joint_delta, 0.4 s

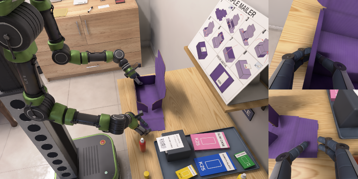R joints 16 -18 94 57 -63 36, 462 -221 27, 67 -1 -74, 0 -100 2, 26, tips 0 -22 146, 12 20 147, -12 21 147. L joints 2 -7 87 54 -61 58, 519 146 27, 53 -7 -84, 2 -100 9, 3, tips 0 7 140, 12 -12 147, -12 -14 146. Torso joints 741. Base. Camera 328 -877 945, 10 72 -68, 98 -20 -8

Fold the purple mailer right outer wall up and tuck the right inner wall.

R501488551484478536499t500500500i500500500m500499500 L495493508498519526497t500479487i500514494m500521491 B500500500
